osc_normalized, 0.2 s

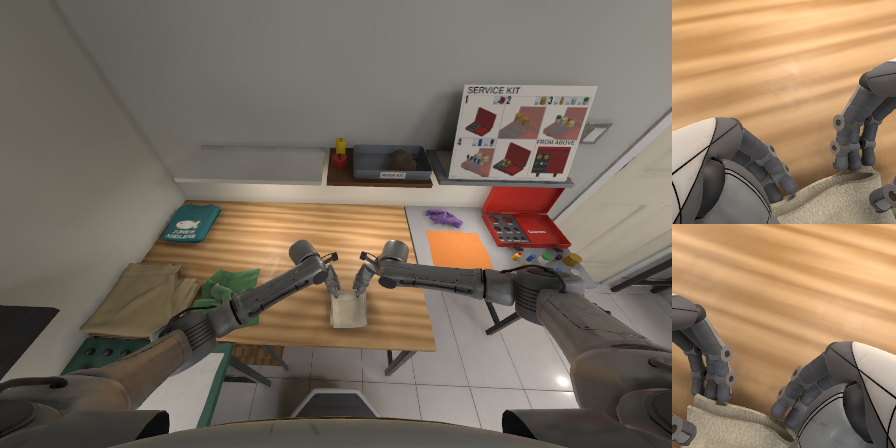R 506 -82 54, -51 42 -75, 82 -1 -57, 30, tips 15 27 134, 25 74 135, 7 74 136, -11 74 131. L 504 -1 52, -53 -39 -75, -82 2 57, 30, tips 15 -28 135, 25 -74 135, 6 -74 135, -11 -74 131. Base. Head 0 48. Camera 135 -1 837, 67 0 -75, 0 -100 0

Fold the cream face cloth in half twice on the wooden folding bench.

[0.028, -0.002, 0.005, 0.000, 0.000, 0.000, 0.42, 0.000, 0.000, 0.000, 0.000, 0.000, 0.000, 0.000, 0.000, 0.000, 0.000, 0.000, 0.000, 0.032, 0.004, 0.005, 0.000, 0.000, 0.000, 0.43, 0.000, 0.000, 0.000, 0.000, 0.000, 0.000, 0.000, 0.000, 0.000, 0.000, 0.000, 0.000, 0.000, 0.000, 0.000, 0.000, 0.000]
